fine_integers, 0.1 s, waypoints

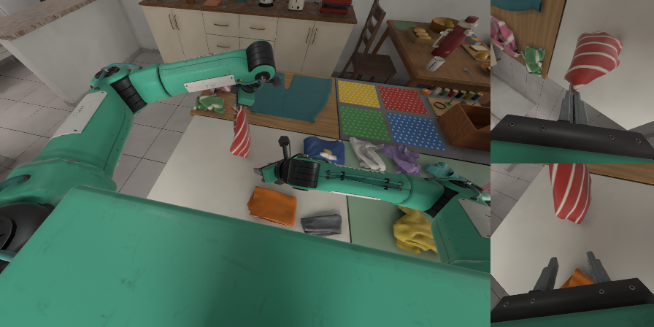R 441 12 967, 43 49 -76, 63 -77 -14, 51. L 615 151 1100, 27 41 -87, -91 -18 -37, 2. Base. Head 12 58. Camera 123 14 1501, 51 11 -85, 21 -98 0
44097,1188,96692,-25224,-8305,-8446,5090,61535,15143,110047,-20864,16026,435,152,0,0,0,2081,10130

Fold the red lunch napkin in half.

45033,3345,97421,-23603,-9680,-9603,5490,61252,19191,113644,-20269,15187,687,0,39,61,1,2036,10134
